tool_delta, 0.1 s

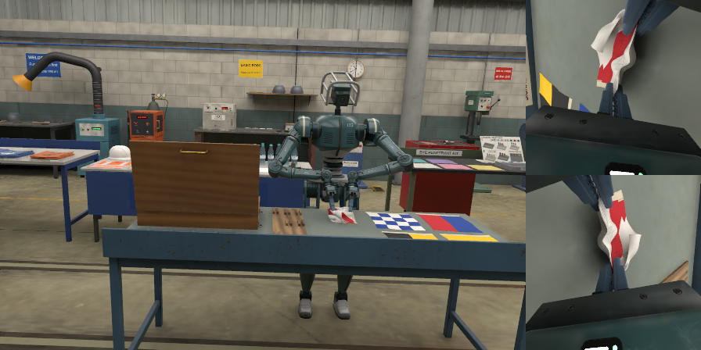R 413 621 2117, 14 80 -58, -1 -59 -81, 4. L 508 619 2111, -15 79 -60, 1 60 80, 4. Base. Camera 663, 1 20 98, 100 -3 0

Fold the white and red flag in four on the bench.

R500477500502500500496 L499523501497500499496 B500500500
